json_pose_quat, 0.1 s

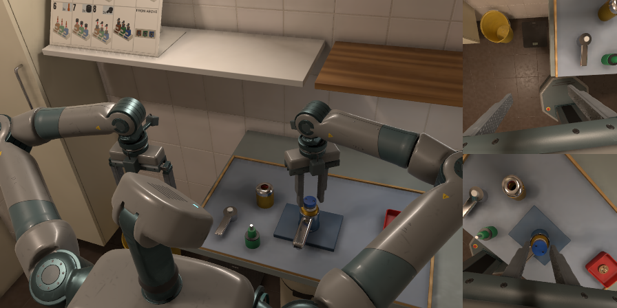R 531 -180 128, 0 0 -100, 49 -87 0, 46. L 401 227 175, 0 0 -100, 0 -100 0, 128. Camera -311 -288 965, 73 28 -62, 29 -95 -8
{"right": {"position": [0.531, -0.180, 0.128], "rotation": [0.001, -0.967, -0.254, -0.001], "gripper": 0.046}, "left": {"position": [0.401, 0.227, 0.175], "rotation": [0.001, -1.000, 0.000, 0.001], "gripper": 0.128}}

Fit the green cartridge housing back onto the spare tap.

{"right": {"position": [0.530, -0.178, 0.136], "rotation": [0.001, -0.971, -0.240, 0.000], "gripper": 0.068}}
